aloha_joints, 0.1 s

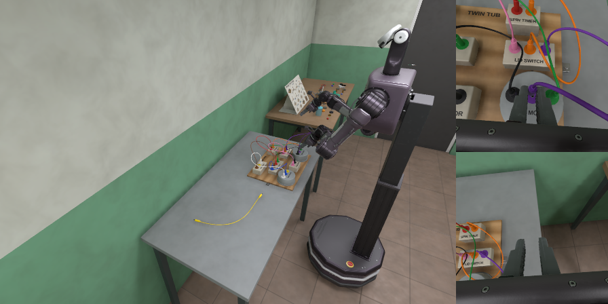R joints -2 -9 13 115 -17 -72 -3, 553 -238 271, 66 7 -75, 10 -100 0, 19. L joints 27 11 -85 83 34 -72 57, 462 -47 106, 61 6 -79, 10 -100 0, 11. Torso joints 910. Base. Camera -62 1448 1095, 52 -65 -56, -80 -60 -4
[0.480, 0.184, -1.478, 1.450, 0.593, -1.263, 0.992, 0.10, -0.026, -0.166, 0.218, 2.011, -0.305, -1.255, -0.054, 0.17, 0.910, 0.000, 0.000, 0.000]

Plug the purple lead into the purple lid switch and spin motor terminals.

[0.480, 0.185, -1.478, 1.452, 0.593, -1.264, 0.992, 0.05, -0.026, -0.166, 0.218, 2.012, -0.305, -1.255, -0.054, 0.17, 0.910, 0.000, 0.000, 0.000]
